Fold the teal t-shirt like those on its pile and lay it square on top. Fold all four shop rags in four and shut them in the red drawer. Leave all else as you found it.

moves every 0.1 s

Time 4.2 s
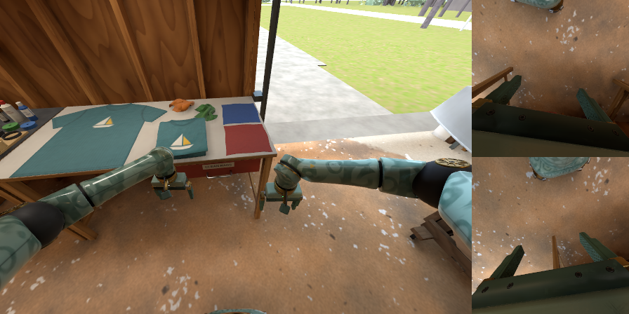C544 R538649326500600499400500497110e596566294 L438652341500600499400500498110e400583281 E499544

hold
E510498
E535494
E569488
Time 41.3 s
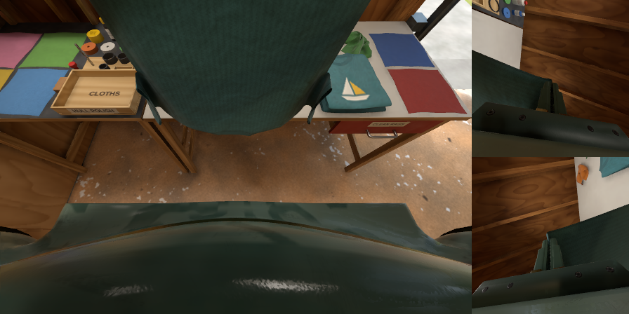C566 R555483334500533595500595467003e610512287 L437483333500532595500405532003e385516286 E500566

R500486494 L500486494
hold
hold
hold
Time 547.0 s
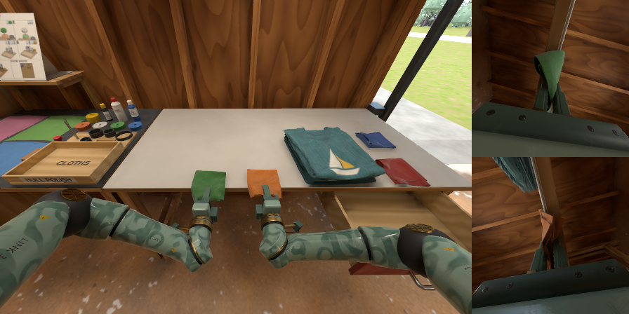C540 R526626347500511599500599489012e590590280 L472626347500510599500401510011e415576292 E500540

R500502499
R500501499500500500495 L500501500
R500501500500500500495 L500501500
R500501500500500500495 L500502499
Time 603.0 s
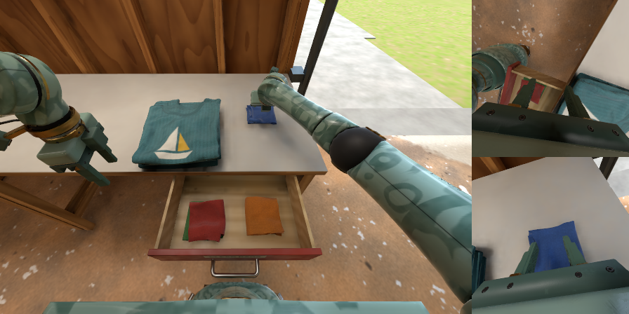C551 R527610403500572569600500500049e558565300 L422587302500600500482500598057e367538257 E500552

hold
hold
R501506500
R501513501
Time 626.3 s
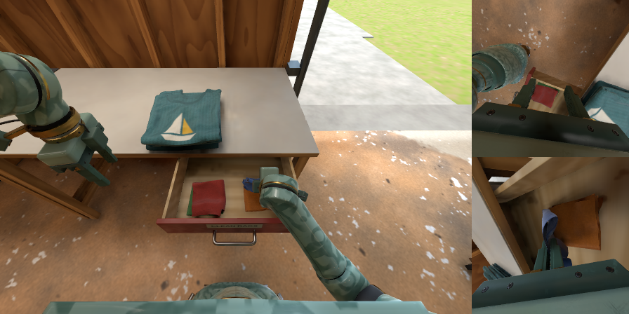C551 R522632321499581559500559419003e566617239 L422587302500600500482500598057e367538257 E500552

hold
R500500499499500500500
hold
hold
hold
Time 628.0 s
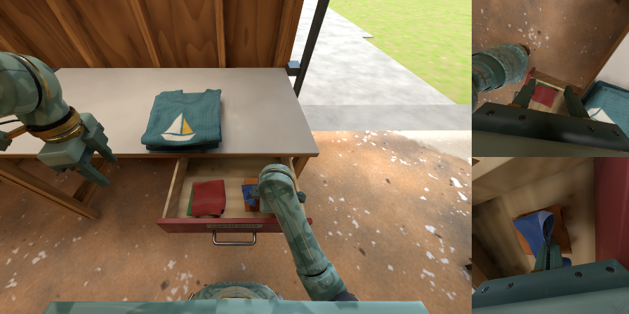C551 R522643310500597526500526403003e552618236 L422587302500600500482500598057e367538257 E500552

R500506499
hold
R500500499
hold
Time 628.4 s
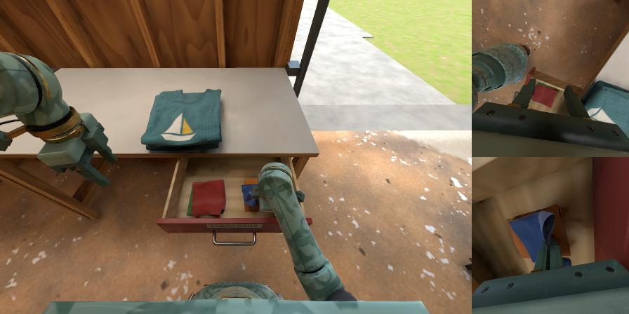C551 R522644310500597523500523403003e551617237 L422587302500600500482500598057e367538257 E500552

hold
R500499499499500500510
R500499498498500500513
R500498498497500500500
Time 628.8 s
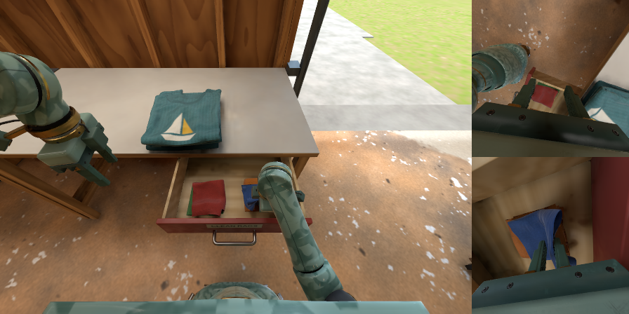C551 R522644310499598522500522402016e550617237 L422587302500600500482500598057e367538257 E500552

R500498498497500499508
R500498498498500500500
R500499498498500500500e502500503
Re518501510
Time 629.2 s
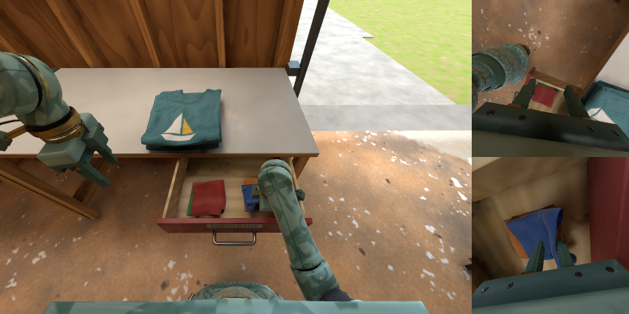C551 R522644309500598518500518402025e548617237 L422587302500600500482500598057e367538257 E500552

R500499500e532500518
Re540498522
R500499500e542494525
Re543490528
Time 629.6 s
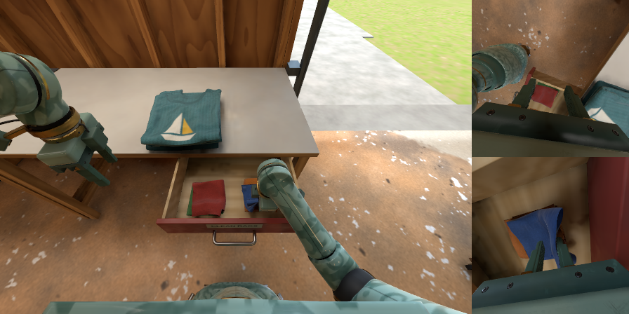C551 R522643309500598518500518402025e563616246 L422587302500600500482500598057e367538257 E500552

R500499500e542485531
Re540480533
Re534478532
R498499497498500501500e520483524
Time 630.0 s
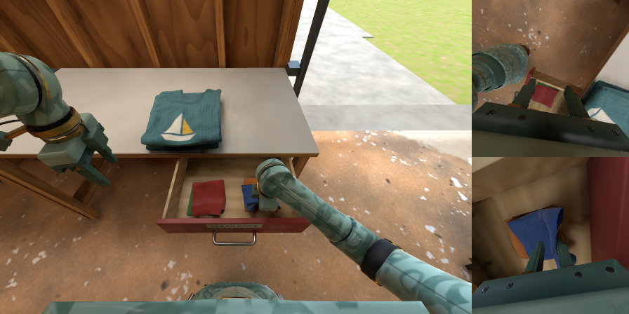C551 R522644309501598518500518402025e578609259 L422587302500600500482500598057e367538257 E500552

R495498495496500501500e507490515
R493497495495500501500
R493497495494500500500
R494498493494500500500
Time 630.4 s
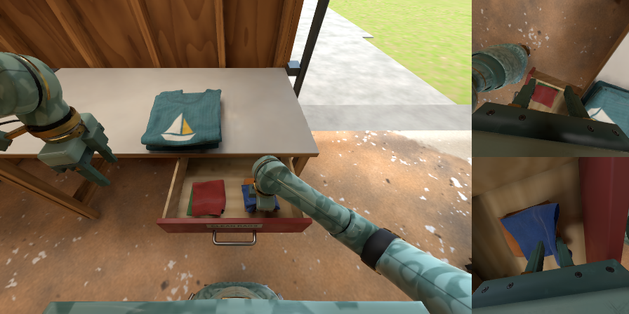C551 R520643307500599510500510401025e579606264 L422587302500600500482500598057e367538257 E500552

R495498492493500500500
R495497491493500500500
R495497490493500500500
R497498490493500500500
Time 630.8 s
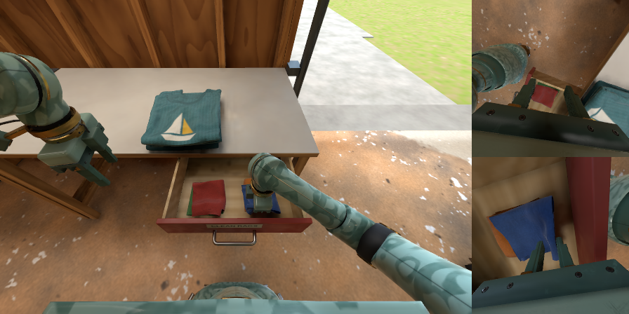C551 R518642303500600500500500400025e577605266 L422587302500600500482500598057e367538257 E500552

R499499490492499501500e503494509
R499499489492500501500e506492510
R499497491494500500500e505491511
R499489495
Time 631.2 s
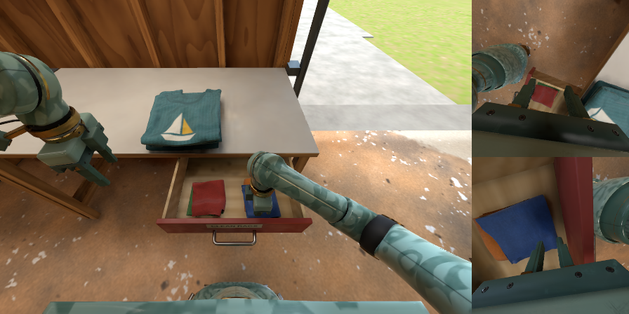C551 R517641299500600491500491400024e579602270 L422587302500600500482500598057e367538257 E500552

R500481501500500500500
R500476503502500500500e508481519
R500476503502500500500e510477521
R500476503502500500500
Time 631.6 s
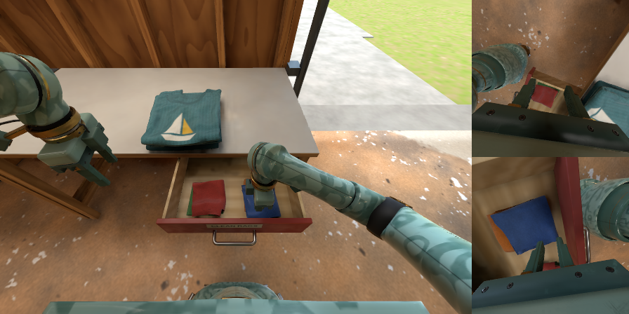C551 R517633300500600493500493400024e582595277 L422587302500600500482500598057e367538257 E500552

R500478503502500500500
R500486502
hold
hold
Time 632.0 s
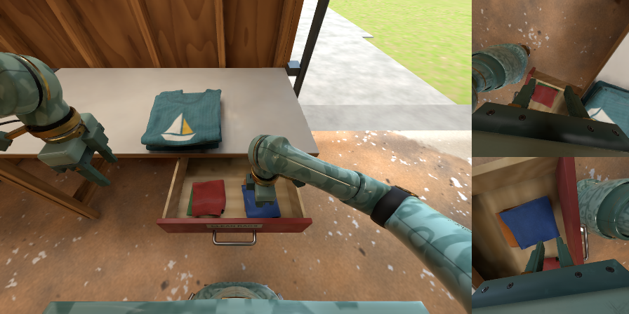C551 R517627301500600495500495400024e583590282 L422587302500600500482500598057e367538257 E500552

R500499499501500500496
R501494493504500500500
R501488488506500500495
R502485485508500500500
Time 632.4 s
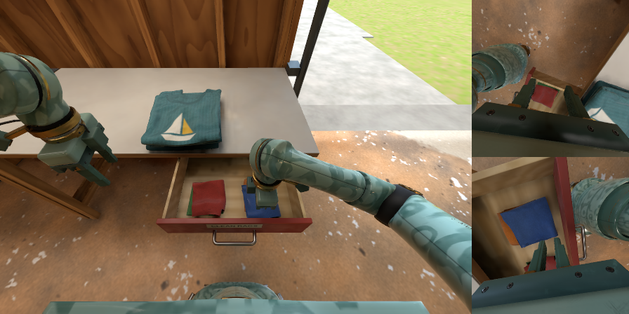C551 R517625299500600500500500400017e585589282 L422587302500600500482500598057e367538257 E500552

R502486483508500500494
R504494477509500500500
R505502470509500500497e509499497
R506507465509500500500e508502495
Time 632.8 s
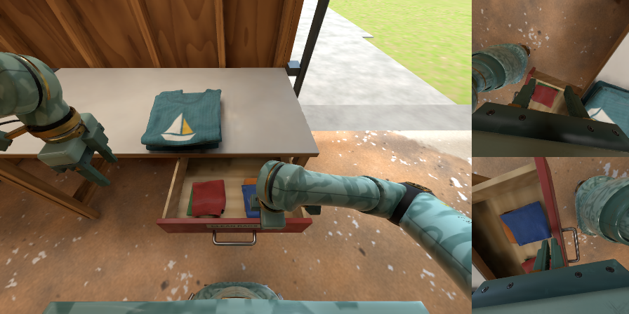C551 R519622288500599514500514401005e588587282 L422587302500600500482500598057e367538257 E500552

R505509466509500500500
R504513477507500500500
R502517491505500500495
R501520498504500499500
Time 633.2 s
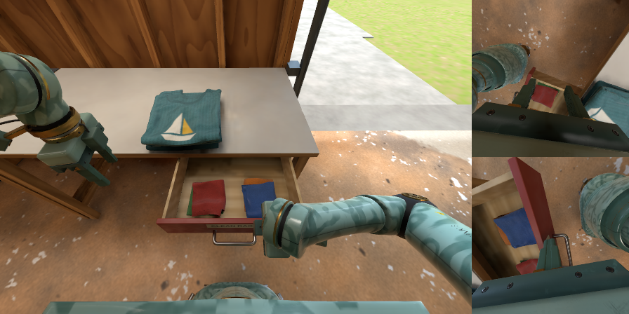C551 R520628280500597524500524403000e590591277 L422587302500600500482500598057e367538257 E500552

R500521499504500499500
R500520499504500500500
R500519499504500501500
R500512499
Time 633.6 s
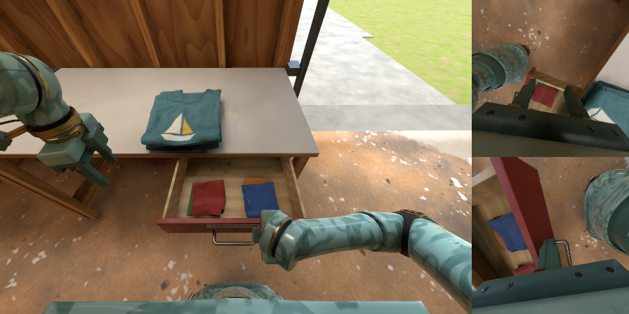C551 R520636279500596529500529404000e591597270 L422587302500600500482500598057e367538257 E500552

hold
hold
hold
R500499503
R500499507
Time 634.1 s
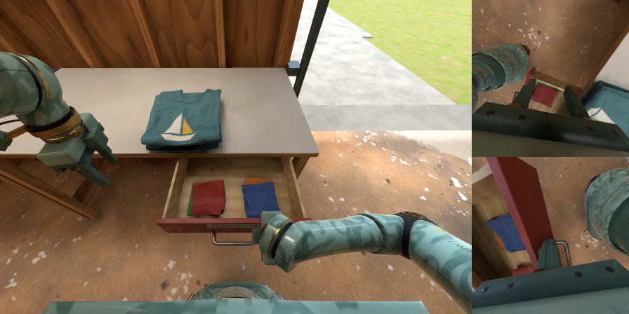C551 R520637280499596529500529404000e591597270 L422587302500600500482500598057e367538257 E500552

R500500508501500500500
R500500508
R500499508501500500500
R500499509
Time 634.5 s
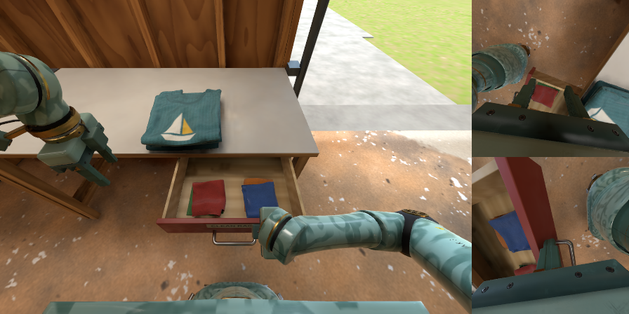C551 R520637283499596530500530404000e592596271 L422587303500600500482500598057e367538257 E500552

R500499516504500500500
R501500521506500500500
R501500523507501500500
R501500523507501500500
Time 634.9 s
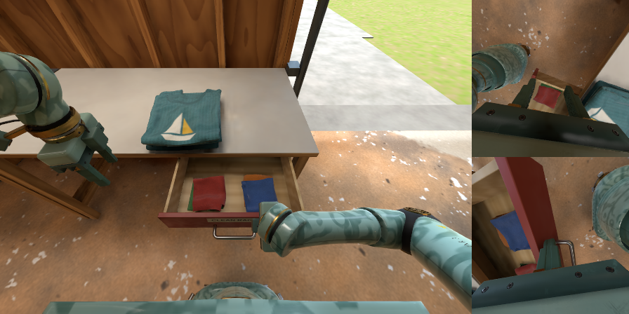C551 R520637288499594534501534406000e592595271 L422587303500600500482500598057e367538257 E500552

R501500524507501500500
R500500524507501499500
R501500523507501499500
R501500523507500500500
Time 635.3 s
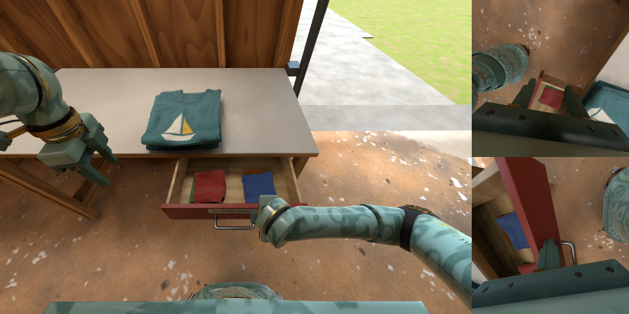C551 R520637294500592540501540408000e592594273 L422587303500600500482500598057e367538258 E500552

R501501526508501500500
R501501529509501500500
R501501530509501500500
R501501530510501500500
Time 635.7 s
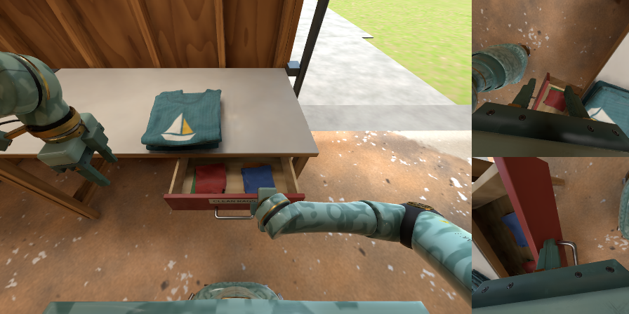C551 R520638304499587549500549413000e593593274 L422587303500600500482500598057e367538258 E500552

R501501530510501499500
R501501530509500499500
R501501529508500500500
R501502529508501500500
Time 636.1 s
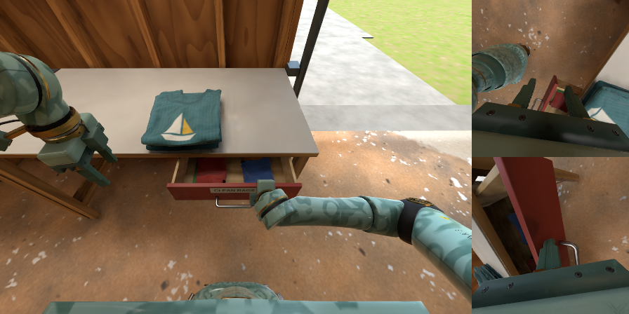C551 R520638314499581559501559419000e593592276 L422587303500600500482500598057e367538258 E500552

R501502528508501499500
R501502527508501499500
R501502527507500500500
R501502528507500500500
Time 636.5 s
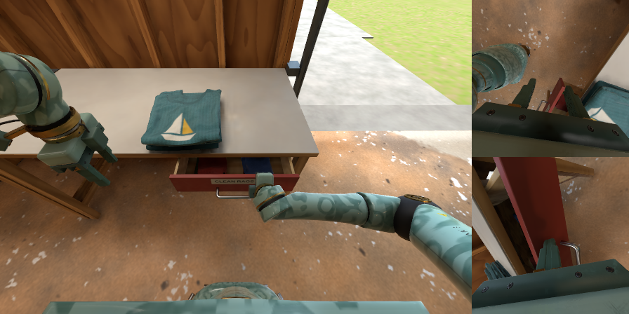C551 R520638323499575567500567425000e592591277 L422587303500600500482500598057e367538258 E500552

R501502528507501500500
R501503527507501499500
R501503527507500500500e496494508
R501503526506500500500
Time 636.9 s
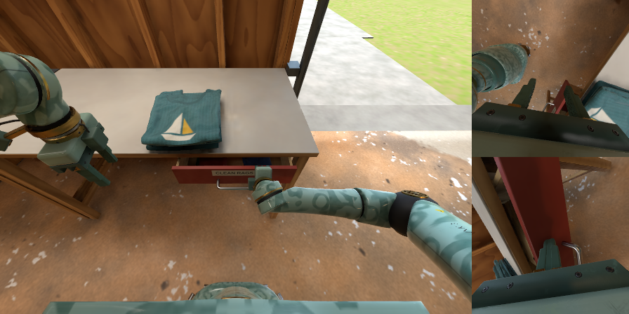C551 R520638333499568574500574432000e590589279 L422587303500600500482500598057e367538258 E500552

R501503522504501500500
R501503517
R501502514
R501502514501500500500
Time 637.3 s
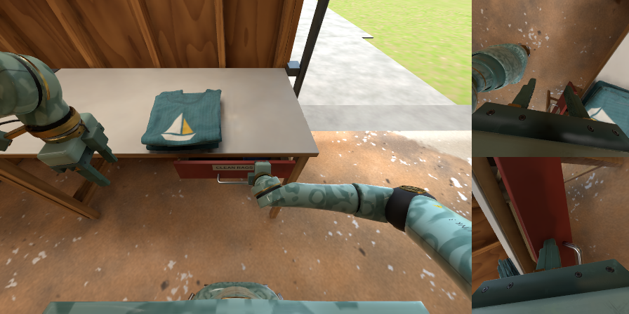C551 R520638338499565576500576435000e589588281 L422587303500600500482500598057e367538258 E500552

R501502514
R501502514
hold
hold
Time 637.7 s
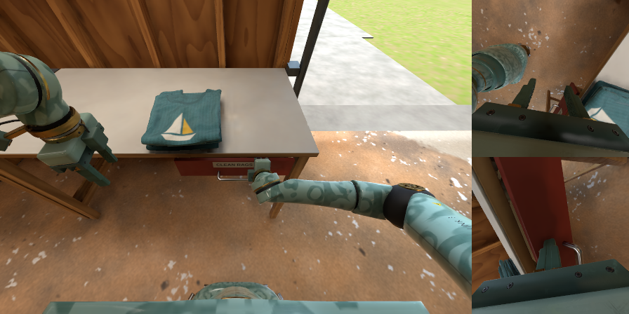C551 R520638341499564576500576436000e589587282 L422587303500600500482500598057e367538258 E500552

hold
R501502508
R501502511
R501502512
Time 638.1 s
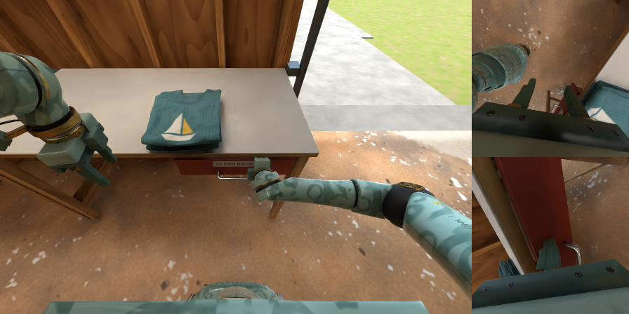C551 R520639342499564576500576436000e588587282 L422587303500600500482500598057e367538258 E500552

R501502512
R501502511
R501502511
R501502509
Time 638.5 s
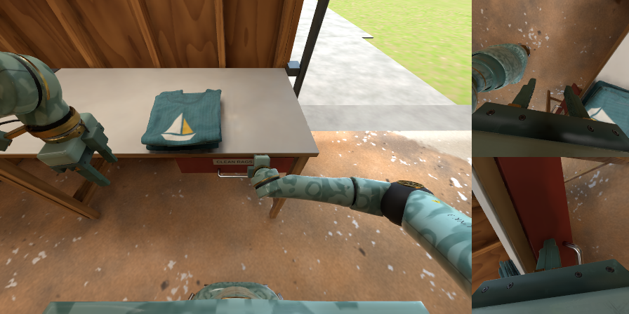C551 R520639345499564576500576436000e588587283 L422587303500600500482500598057e367538258 E500552

hold
hold
R501502507
R501502509
hold
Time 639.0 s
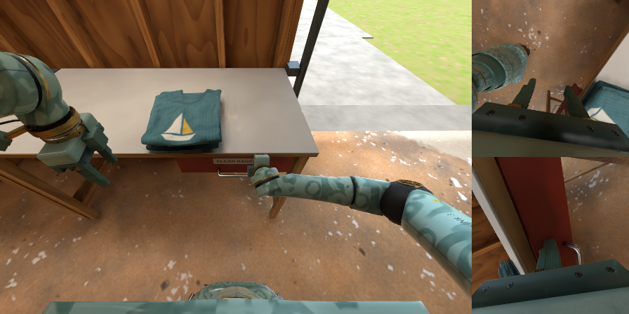C551 R520639346499565576500576435000e587586283 L422587303500600500482500598057e367538258 E500552

hold
hold
R502502510
R502502512
hold
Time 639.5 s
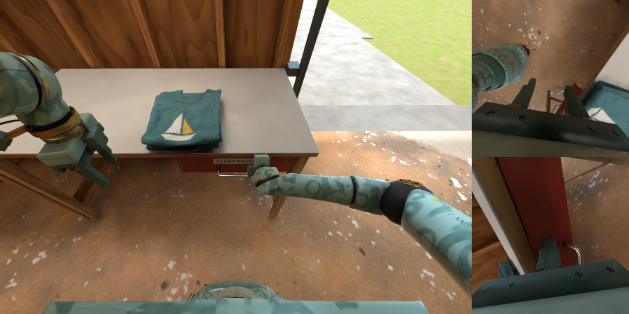C551 R520639346499565576500576435000e588586284 L422587303500600500482500598057e367538258 E500552

hold
hold
R502497501500501500510 L500501502500500500503
R502492490498501500509e505497500 L500501502500500500506
R501484482498500500500
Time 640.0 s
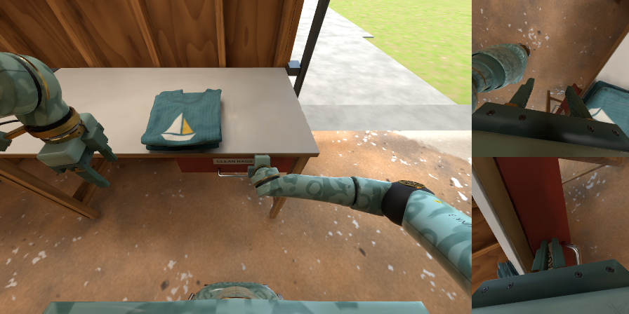C552 R521637343500566575500575434008e589586282 L422587302500600500482500598063e367538256 E500552

R500485472497500500503 L500498499500500500504
R500486471496500500500 L500499499
R501486473495500500516 L499500500500500500507
R511479475492500500500 L495499498
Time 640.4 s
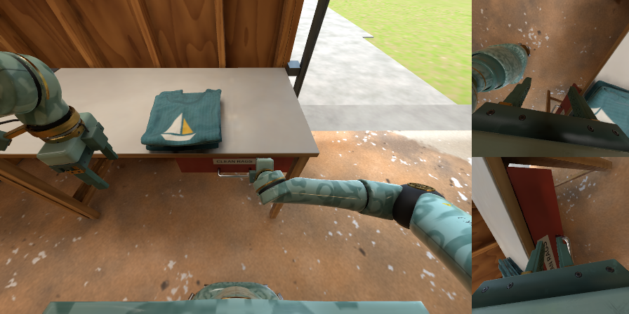C551 R521631332499570571500571430027e592586280 L422587302500600500482500598073e367538257 E500552

R521472476488500500517 L491497497500500500507
R526468477486500500500e525478500 L489495496
R527467478486500499516e525474501 L487496497500500500508
R527468478486500499500e524472500 L487496497
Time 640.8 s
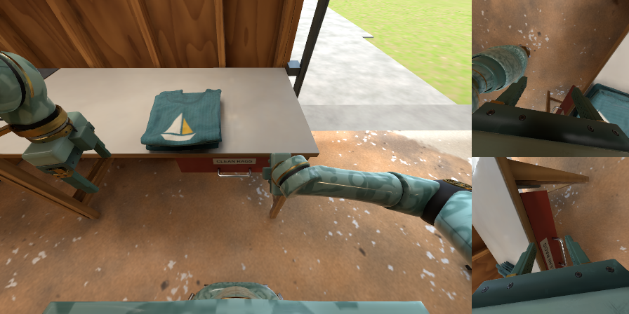C551 R530619323499582558500558418060e602579280 L418585301500600500482500598088e365538253 E500552

R528467478485500500517 L487496497500500501507
R528467477485501500500 L488496497
R528466477485501500516 L487496497500500500507
R527466477485500500500 L487496497
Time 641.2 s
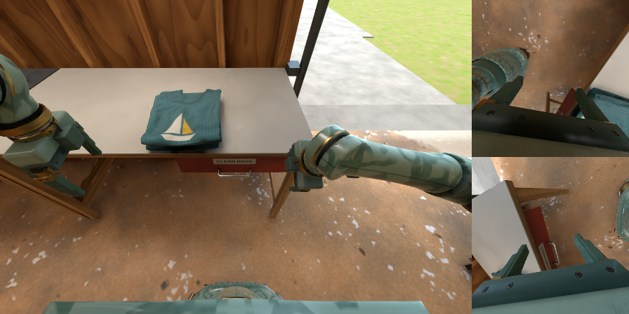C551 R542605314499592540500540408093e612566278 L413584300500600500482500598102e363538248 E500552

R527465477485500500517 L487496496500500500508
R528465477485500499500 L488496496
R526468478486500499500 L488496497
R516479486491500500500 L492497498
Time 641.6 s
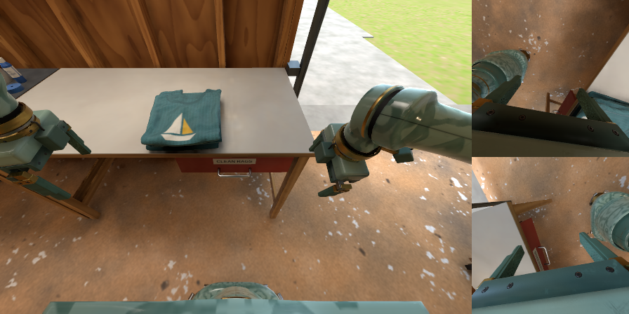C551 R551593306500597523500523403110e621551273 L408583299500600500482500598110e362538244 E500552

R506491494
L500500500
hold
hold
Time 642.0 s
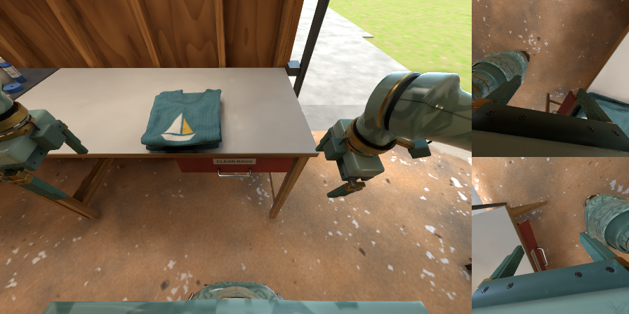C551 R554590304500598518500518402110e622549272 L407582299500600500482500598110e362538243 E500552

hold
hold
hold
hold
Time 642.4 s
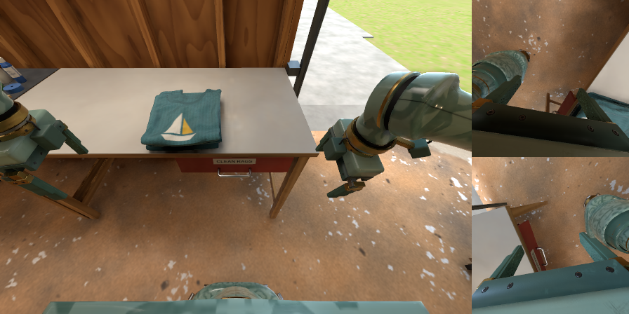C551 R554590304500598518500518402110e622549272 L407582299500600500482500598110e362538243 E500552

hold
hold
hold
hold
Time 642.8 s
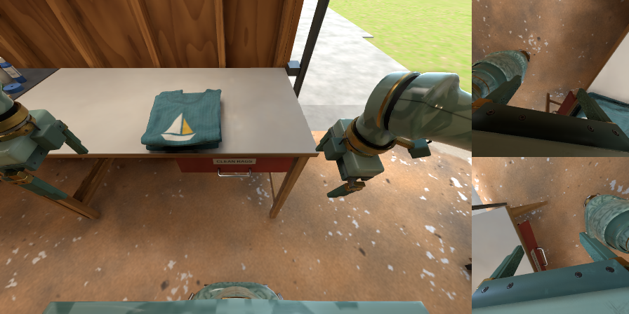C551 R554590304500598518500518402110e622549272 L407582299500600500482500598110e362538243 E500552

done
